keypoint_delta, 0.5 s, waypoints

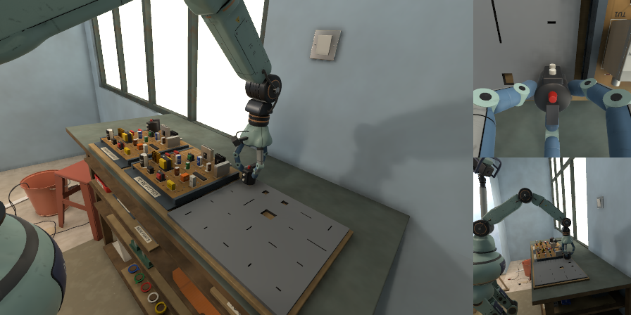R 79 329 628, 0 100 0, -28 0 96, 41, tips 0 -28 146, 25 15 146, -25 14 146. Base. Camera 1197, 4 42 91, 100 -9 0

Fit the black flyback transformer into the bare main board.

R452427536495499514504499486t500512495i485491493m515491493 B500500500
